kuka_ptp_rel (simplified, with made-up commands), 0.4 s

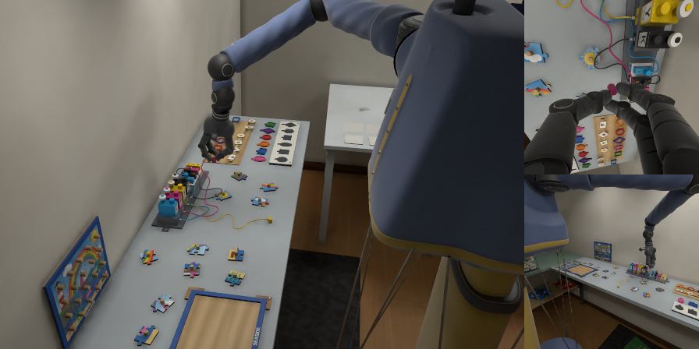R joints 89 63 -113 108 -66 -20 136, 687 -483 956, 18 -15 -97, 98 -3 19, 0, tips 0 -11 174, 15 16 178, -15 -2 174. Torso joints 877. Base. Camera 265 1012 1842, 14 -84 -53, -99 -17 1

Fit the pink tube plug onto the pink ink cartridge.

PTP_REL {A1 -0.50, A2 -2.23, A3 -0.41, A4 -12.33, A5 4.74, A6 4.33, A7 -5.48}
SET_torso({t1 -3.0})
